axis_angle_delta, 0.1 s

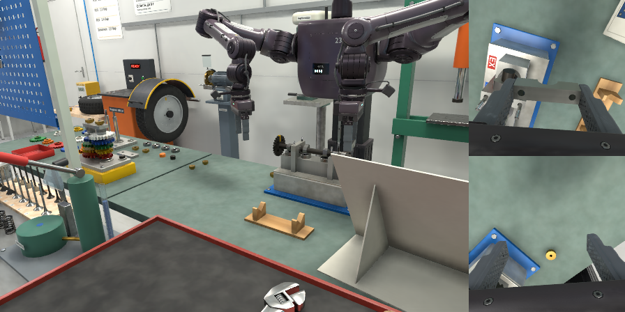R 383 -211 1042, 0 1 -100, -63 -78 0, 86. L 411 180 1070, 0 1 -100, 98 19 0, 67. Base. Camera 1321 495 1360, -74 -59 -32, -61 79 -5

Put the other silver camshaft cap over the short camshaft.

right position: 0.3 -4.7 -2.3; rotation: 0.01 -0.03 1.00 13.0
left position: -1.8 -2.3 0.3; rotation: 0.01 0.02 -1.00 4.2; gripper: 5.8
base: 0.0 0.0 0.0
